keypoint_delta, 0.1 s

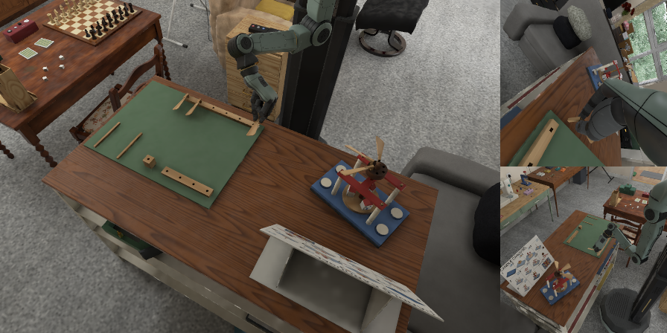R 53 880 828, -19 91 -36, 88 0 -48, 0, tips 19 44 148, 22 65 151, 8 53 77, -13 50 68. Base. Camera 1851, 2 82 57, 100 -2 0

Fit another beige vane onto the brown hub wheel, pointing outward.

R527470473499498493508497490t501507498i501492498m500500500r500500500 B500500500
